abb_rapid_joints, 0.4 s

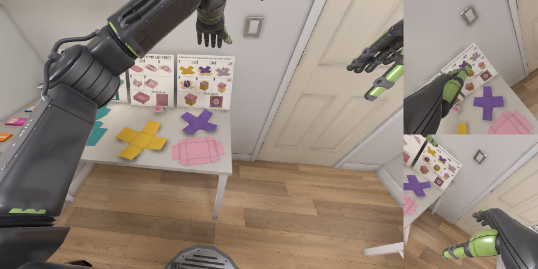R joints 136 65 -89 110 -83 98 -134, 399 -290 1237, 0 0 -100, 100 0 0, 93, tips 46 7 125, 22 115 120, 4 114 124, -13 110 120, -28 105 102. L joints 104 9 -66 67 61 -98 51, 590 17 1190, 0 0 -100, -100 0 0, 29, tips 56 -104 75, 26 -142 99, 5 -153 102, -18 -145 97, -40 -122 86. Torso joints 402. Base. Head 6 46. Camera 103 6 1372, 69 7 -72, 10 -99 0
T_ROB_R: MoveAbsJ [136.2,64.9,-88.6,110.4,-82.9,97.7,-133.9], vmax, fine, tool0;
T_ROB_R: g_MoveTo 92.6;
T_ROB_R: Set_thumb [46.3,7.1,124.7];
T_ROB_R: Set_index [22.1,115.2,120.1];
T_ROB_R: Set_middle [3.9,114.2,124.3];
T_ROB_R: Set_ring [-12.8,110.4,120.4];
T_ROB_R: Set_little [-28.5,105.0,101.9];
T_ROB_L: MoveAbsJ [103.6,8.7,-65.8,67.0,60.5,-98.2,51.1], vmax, fine, tool0;
T_ROB_L: g_MoveTo 29.1;
T_ROB_L: Set_thumb [55.8,-103.5,74.8];
T_ROB_L: Set_index [26.3,-141.8,99.3];
T_ROB_L: Set_middle [4.6,-153.4,102.1];
T_ROB_L: Set_ring [-17.5,-144.7,97.3];
T_ROB_L: Set_little [-40.0,-122.5,86.0];
Set_torso [402.1];
Set_base [0.0,0.0,0.0];
Set_head [5.9,46.0];

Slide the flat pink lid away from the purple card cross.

T_ROB_R: g_MoveTo 29.7;
T_ROB_R: Set_thumb [59.3,101.3,75.4];
T_ROB_R: Set_index [26.4,143.1,97.2];
T_ROB_R: Set_middle [4.8,150.3,104.7];
T_ROB_R: Set_ring [-16.8,142.4,100.5];
T_ROB_R: Set_little [-40.1,122.1,85.6];
T_ROB_L: g_MoveTo 28.2;
T_ROB_L: Set_thumb [56.2,-103.9,74.6];
T_ROB_L: Set_index [26.1,-141.8,99.4];
T_ROB_L: Set_middle [4.8,-153.5,101.8];
T_ROB_L: Set_ring [-17.4,-144.8,97.0];
T_ROB_L: Set_little [-39.9,-123.5,85.0];
